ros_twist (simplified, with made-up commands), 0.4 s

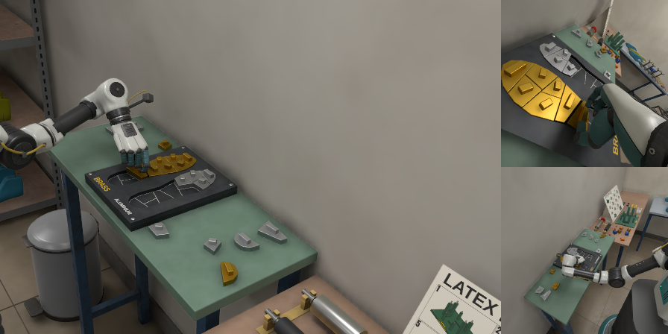R 526 -281 36, 0 -4 -100, -28 -96 4, 18, tips 17 24 107, 17 68 108, 6 45 63, -10 43 56, -22 42 51. Base. Camera -370 -1280 829, 71 49 -50, 60 -80 7

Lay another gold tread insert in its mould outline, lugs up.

twist: {linear: {x: 0.004, y: 0.000, z: -0.008}, angular: {x: -0.02, y: 0.00, z: 0.00}}
gripper: {position: 0.003}
thumb: {thumb_x: 0.000, thumb_y: 0.000, thumb_z: 0.000}
index: {index_x: 0.000, index_y: 0.000, index_z: 0.000}
middle: {middle_x: 0.000, middle_y: 0.000, middle_z: 0.000}
ring: {ring_x: 0.000, ring_y: 0.000, ring_z: 0.000}
little: {little_x: 0.000, little_y: 0.000, little_z: 0.000}
cmd_vel: {linear: {x: 0.000, y: 0.000}, angular: {z: 0.000}}
